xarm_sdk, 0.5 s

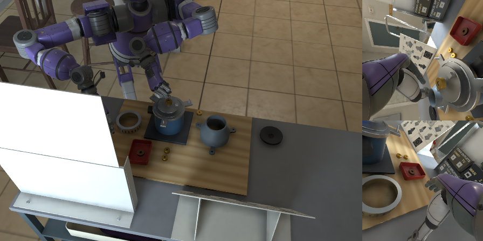R 444 -297 95, 1 0 -100, 98 17 1, 96, tips 15 -23 117, 21 117 118, 4 118 119, -12 118 115. L 504 -24 218, 29 62 -73, -92 39 -3, 2, tips 16 -34 122, 17 -57 121, 6 -44 73, -10 -40 64. Base. Camera 1389 -337 1148, -60 25 -76, 38 93 1
right.set_servo_cartesian([444.1, -296.9, 94.9, 179.6, -0.1, 100.1])
right.set_gripper_position(850)
right.move_thumb(15.0, -23.0, 116.6)
right.move_index(21.0, 116.7, 117.8)
right.move_middle(3.8, 117.9, 118.9)
right.move_ring(-12.4, 118.2, 115.1)
left.set_servo_cartesian([504.2, -23.6, 217.6, -177.9, 43.1, -111.7])
left.set_gripper_position(14)
left.move_thumb(16.1, -33.8, 121.6)
left.move_index(17.0, -57.4, 121.4)
left.move_middle(6.2, -43.5, 72.5)
left.move_ring(-10.2, -40.2, 64.1)
base.move(0.0, 0.0, 0.0)

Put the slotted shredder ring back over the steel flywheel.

right.set_servo_cartesian([444.0, -296.7, 94.8, 179.6, -0.1, 100.0])
right.move_thumb(15.0, -23.2, 116.5)
right.move_index(21.0, 116.8, 117.4)
right.move_middle(3.9, 117.3, 118.3)
left.set_servo_cartesian([502.1, -30.8, 202.5, -180.0, 54.9, -117.0])
left.set_gripper_position(230)
left.move_thumb(14.9, -18.4, 124.2)
left.move_index(14.9, -75.4, 125.3)
left.move_middle(6.2, -43.1, 74.3)
left.move_ring(-10.1, -40.6, 65.9)
base.move(0.1, 0.1, 0.0)
